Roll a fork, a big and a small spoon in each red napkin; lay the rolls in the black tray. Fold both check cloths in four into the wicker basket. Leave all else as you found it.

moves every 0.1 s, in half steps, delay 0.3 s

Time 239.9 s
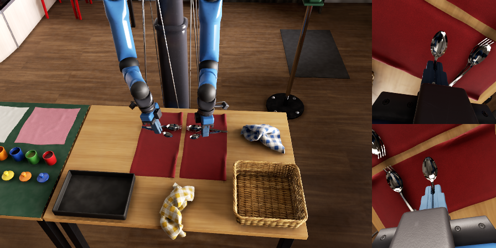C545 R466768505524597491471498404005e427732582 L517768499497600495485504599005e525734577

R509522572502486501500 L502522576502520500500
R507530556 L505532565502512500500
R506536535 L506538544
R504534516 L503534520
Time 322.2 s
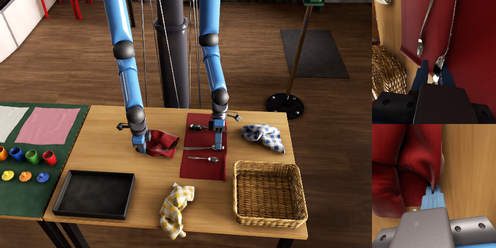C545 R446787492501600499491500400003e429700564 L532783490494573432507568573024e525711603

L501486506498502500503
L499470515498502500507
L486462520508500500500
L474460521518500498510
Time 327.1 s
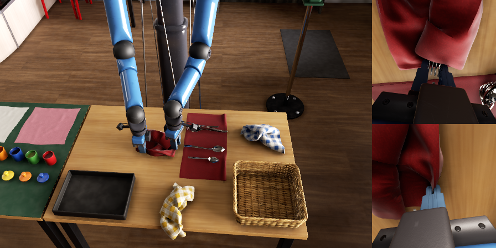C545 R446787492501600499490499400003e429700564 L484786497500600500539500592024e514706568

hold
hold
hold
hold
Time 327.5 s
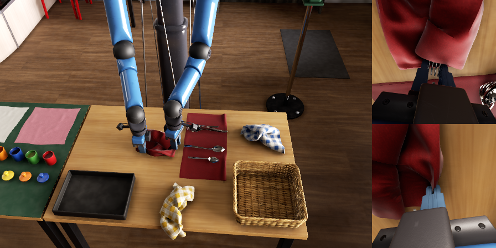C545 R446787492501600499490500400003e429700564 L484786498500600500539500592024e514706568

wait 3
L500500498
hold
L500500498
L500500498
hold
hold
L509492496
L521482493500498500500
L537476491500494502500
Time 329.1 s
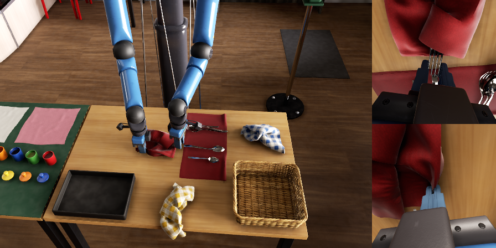C545 R446787492501600499491500400003e429700564 L490782496499600500536500593023e516706569

L562494500502488500500
L561496504500488500500
L560498510500488498500
L560500517500488498500
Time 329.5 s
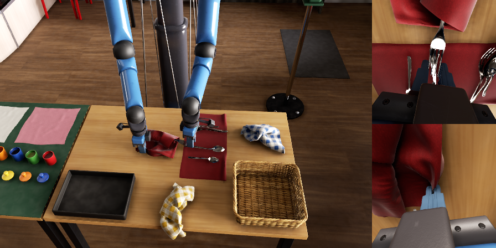C545 R446787492501600499490499400003e429700564 L504780495499600500528500596023e520708571

L560500518500488500500
L559502521500488500500
L558502519500488500500
L560504518500492500500
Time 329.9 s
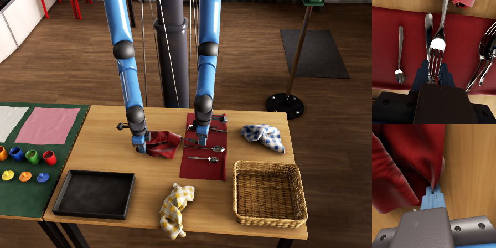C545 R446787492501600499490500400003e429700564 L517779497500600500519500598023e524709575

L558510517502494500500
L545518514
L530524507
L517524504
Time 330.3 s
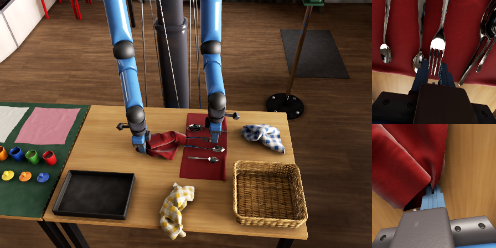C545 R446787492501600499490500400003e429700564 L531780501499600500511500599023e527710580

L504518501
L500510500
hold
L500500498
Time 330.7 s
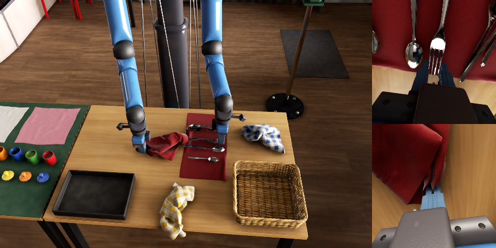C545 R446787492501600499490500400003e429700564 L537785503500600501510499599023e528710580

hold
L500500500500500500514
hold
hold
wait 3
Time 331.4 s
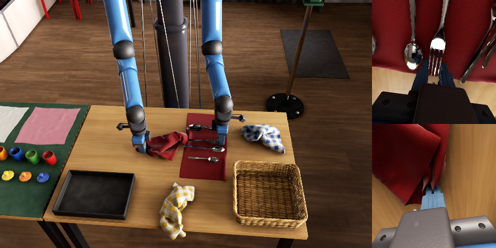C545 R446787492501600499490500400003e429700564 L537786503500600500510500599023e528710580

hold
hold
hold
L500482498
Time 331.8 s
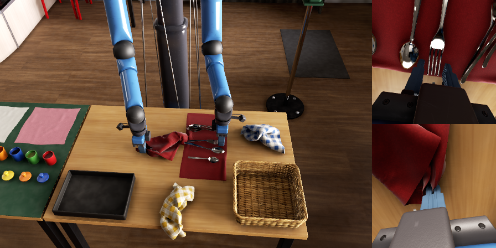C545 R446787492501600499490499400003e429700564 L537786503500600500510500599037e528710580

L498462499500500500503
L489446497
L477438491
L455454484500500500500
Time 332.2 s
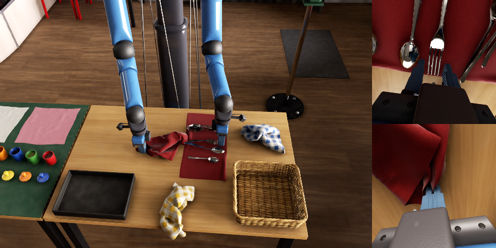C545 R446787492501600499490500400003e429700564 L537783503500600500510500599037e528710581

L435480477
L424494473
L421498472
L424500473
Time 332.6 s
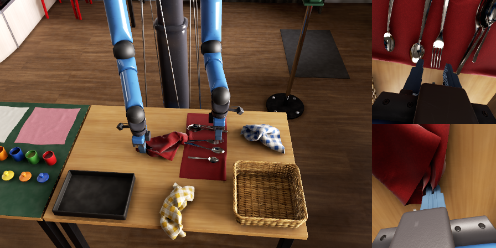C545 R446787492500600499490499400003e429700564 L531773501500600500510500599040e527710581

L424500473500500500503
L424500473
L424500473500500502504
L422500474
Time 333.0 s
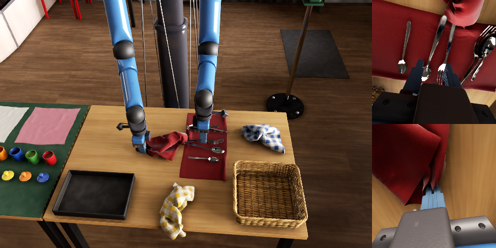C545 R446787492501600499490500400003e429700564 L514772496500600500510500599040e523709575

L424500473
L424500473
L426504475
L442518481
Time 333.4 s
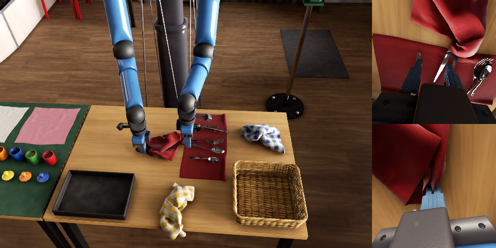C545 R446787492500600499490499400003e429700564 L496772490500600501510499599044e518706567

L462532489
L480532494
L493524498
L498514500
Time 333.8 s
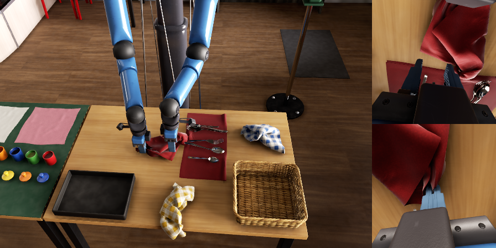C545 R446787492501600499490500400003e429700564 L481774486500600501510499599044e510701558

hold
hold
hold
L500510498
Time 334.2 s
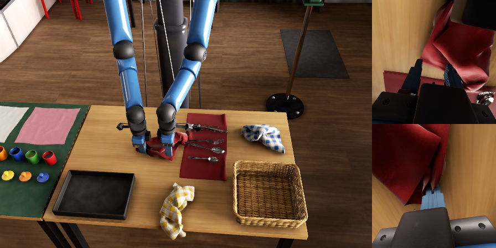C545 R446787492501600499490500400003e429700564 L478779485500600501510499599044e508699556

L497520497
L497524497
L497526497
L497524497
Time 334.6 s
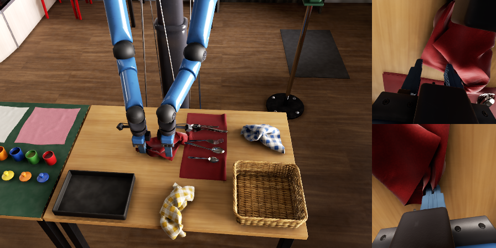C545 R446787492501600499490499400003e429700564 L478781485500600500510500599044e508699555

L497516497
L498508500500500500497
L498502500500500500496
L500500500500500500509
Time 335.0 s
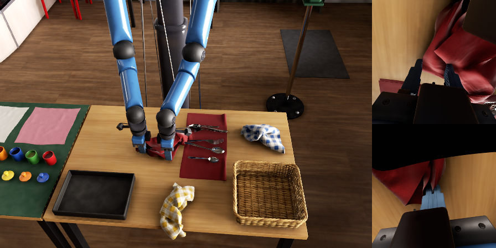C545 R446787492501600499490500400003e429700564 L477786484500600501510500599044e506697552

hold
hold
hold
hold
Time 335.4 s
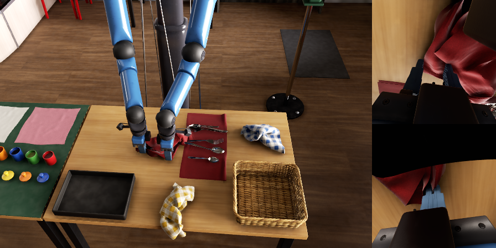C545 R446787492501600499490499400003e429700564 L477787485500600500510500599043e506697552

hold
L500504498
L500506498
L500506498
L500506502500500500493
L501508504
L501508504500500500490
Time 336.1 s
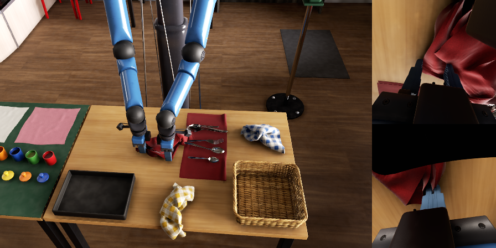C545 R446787492501600499490499400003e429700564 L477787484500600500510500599043e506696551

L501508506500500500490
L500508508500500500490
L502508508502500500490
L502506508502500500490
